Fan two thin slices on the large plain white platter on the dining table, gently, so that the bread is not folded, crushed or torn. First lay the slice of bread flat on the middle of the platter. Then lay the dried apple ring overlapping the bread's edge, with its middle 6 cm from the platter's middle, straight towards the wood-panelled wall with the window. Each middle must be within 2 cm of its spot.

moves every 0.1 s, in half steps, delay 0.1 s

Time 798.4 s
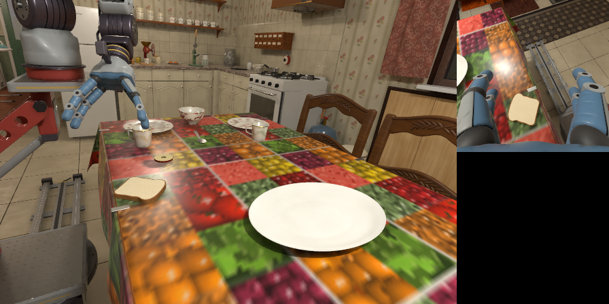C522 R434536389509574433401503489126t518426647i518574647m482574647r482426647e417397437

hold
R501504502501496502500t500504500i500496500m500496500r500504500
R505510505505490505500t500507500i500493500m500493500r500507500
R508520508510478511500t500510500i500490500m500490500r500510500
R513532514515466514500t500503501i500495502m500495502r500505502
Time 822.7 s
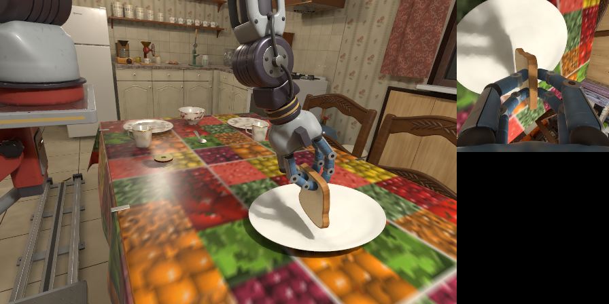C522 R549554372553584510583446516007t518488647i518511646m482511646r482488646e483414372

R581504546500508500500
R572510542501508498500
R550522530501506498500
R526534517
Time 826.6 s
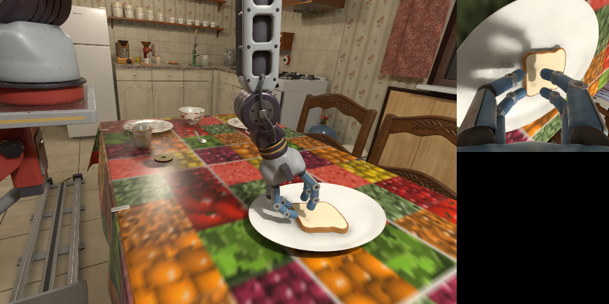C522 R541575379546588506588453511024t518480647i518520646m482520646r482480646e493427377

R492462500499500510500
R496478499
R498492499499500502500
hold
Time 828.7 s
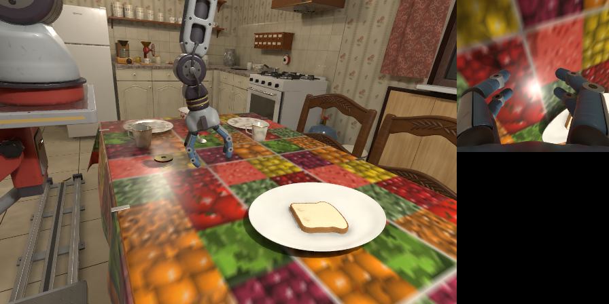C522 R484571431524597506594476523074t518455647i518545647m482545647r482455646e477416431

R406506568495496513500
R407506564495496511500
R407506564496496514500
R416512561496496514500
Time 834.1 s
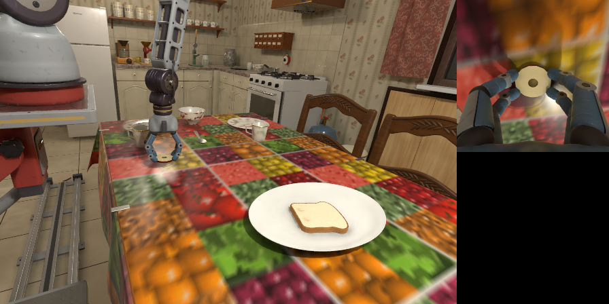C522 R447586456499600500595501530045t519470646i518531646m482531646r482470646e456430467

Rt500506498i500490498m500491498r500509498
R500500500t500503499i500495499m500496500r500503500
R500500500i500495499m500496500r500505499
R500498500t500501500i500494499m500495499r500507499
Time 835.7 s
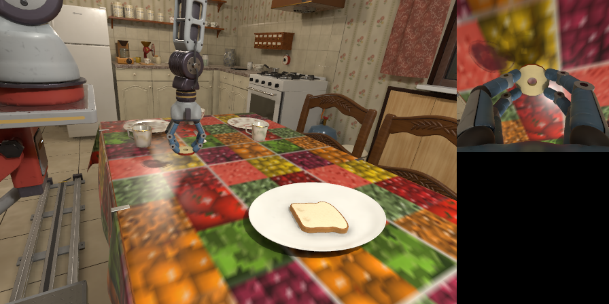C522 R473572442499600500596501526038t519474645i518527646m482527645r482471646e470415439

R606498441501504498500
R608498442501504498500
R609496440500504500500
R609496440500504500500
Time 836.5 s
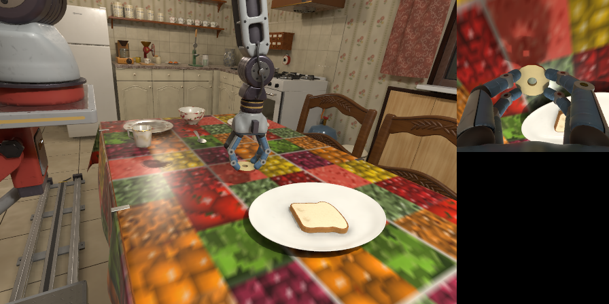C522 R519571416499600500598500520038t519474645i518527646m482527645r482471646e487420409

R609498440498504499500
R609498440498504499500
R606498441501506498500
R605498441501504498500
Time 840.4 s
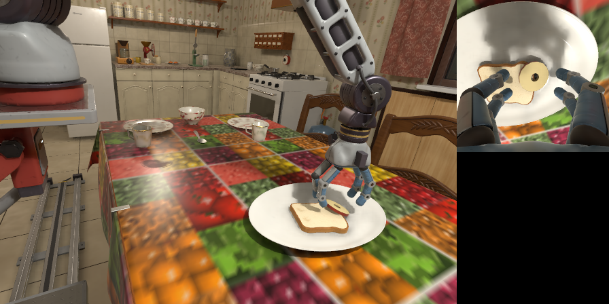C522 R568574388502600500599498513076t519454647i518546647m482546647r482454647e500442389

R446436500500500484500
R439434503501500482500
R436432500499500481500
R435434502499500481500
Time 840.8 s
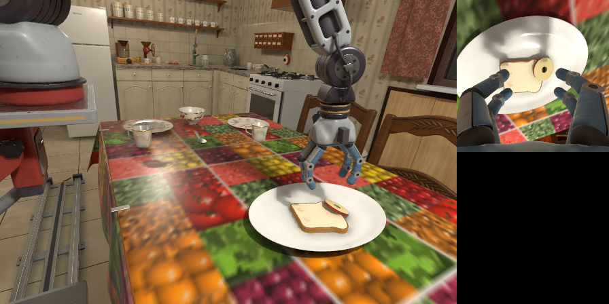C522 R557560388515599500598485512076t519454647i518546647m482546647r482454647e489420389

R437436502501500482500
R444442502500500484500
R458458501499500487500
R475474502500500492500
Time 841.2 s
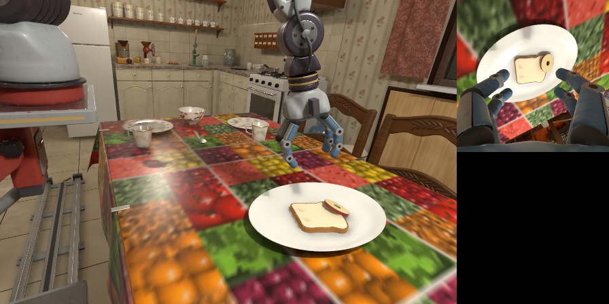C522 R544547389529596499595472513076t519454647i518546647m482546647r482454647e478405389

R488488499
hold
hold
hold
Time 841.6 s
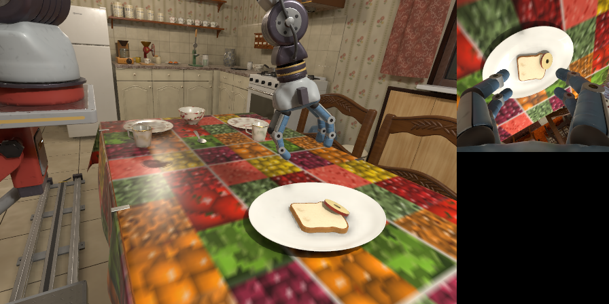C522 R542545388531595499594469512076t519454647i518546647m482546647r482454647e476403389

hold
hold
hold
hold
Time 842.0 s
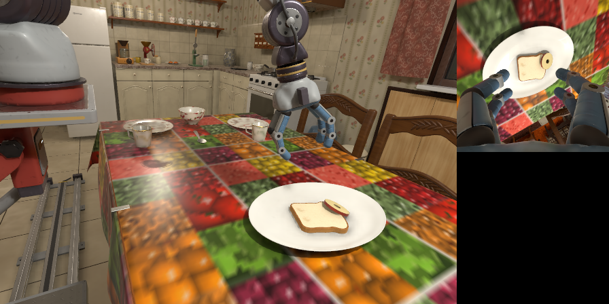C522 R542545388531595499594470513076t519454647i518546647m482546647r482454647e476403389

hold
hold
hold
hold
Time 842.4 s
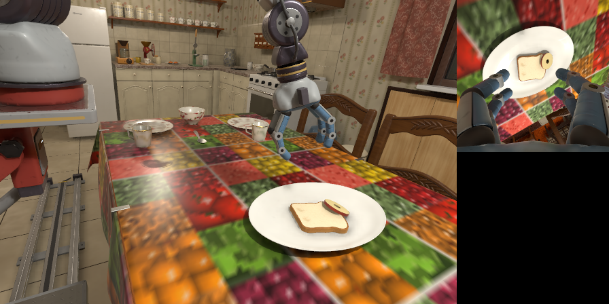C522 R542545388531595499594470513076t519454647i518546647m482546647r482454647e476403389

done
